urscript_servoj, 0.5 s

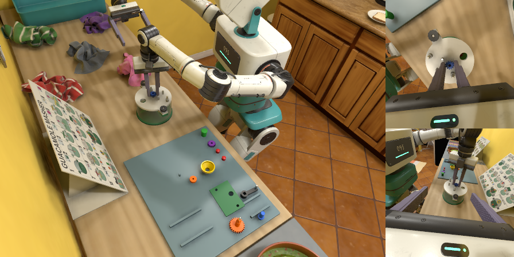R joints 124 57 -121 74 -8 89 -86, 464 -215 241, -16 89 -43, 98 17 0, 128. L joints 108 9 -90 76 -73 97 -32, 473 3 119, -1 0 -100, 98 -18 -1, 25. Torso joints 293. Base. Camera 696 851 893, -29 -59 -75, -92 39 6
servoj([2.1579, 0.9934, -2.1133, 1.2898, -0.1371, 1.5533, -1.5040]) # right
rq_move(0) # right
servoj([1.8892, 0.1585, -1.5683, 1.3198, -1.2714, 1.7006, -0.5672]) # left
rq_move(204) # left
set_torso([0.293])
set_base([0.000, 0.000, 0.0000])

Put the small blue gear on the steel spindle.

servoj([2.1575, 0.9926, -2.1133, 1.2887, -0.1368, 1.5539, -1.5040]) # right
servoj([1.8689, 0.1639, -1.5795, 1.3406, -1.2875, 1.6778, -0.5576]) # left
rq_move(183) # left
set_base([0.000, 0.000, 0.0004])
